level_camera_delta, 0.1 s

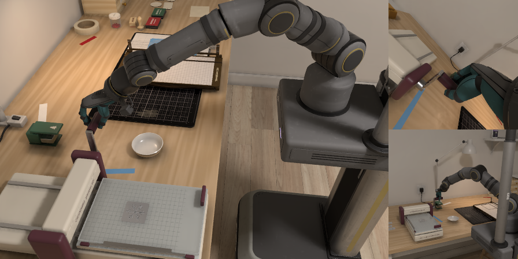R -252 604 672, -14 99 2, -98 -14 12, 12, tips 13 29 104, 17 54 105, 4 54 105. Camera 770, 0 68 73, 100 0 0

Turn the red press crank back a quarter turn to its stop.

R499498500500500500488t500500499i500498499m500499499
